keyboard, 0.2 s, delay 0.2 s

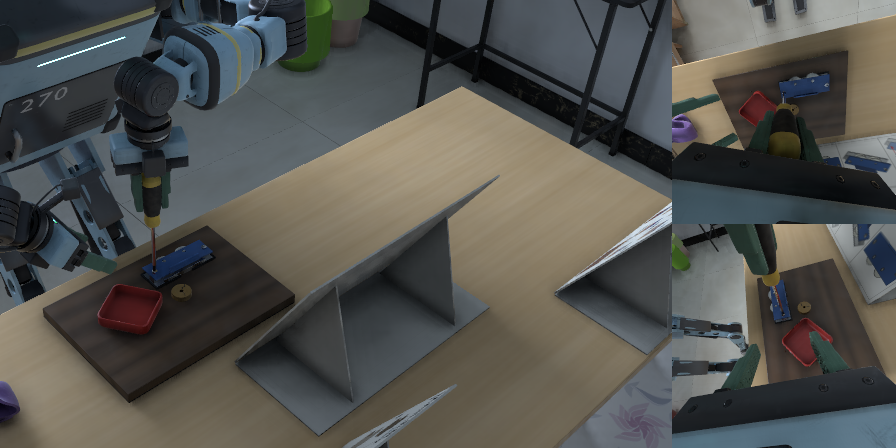R -299 969 1090, 50 71 49, 70 0 -71, 70. L -219 923 1169, -1 100 -1, 94 1 35, 29. Base. Camera 1895, 5 63 78, 100 -8 0

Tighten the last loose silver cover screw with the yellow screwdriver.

L> r7 q9 x29
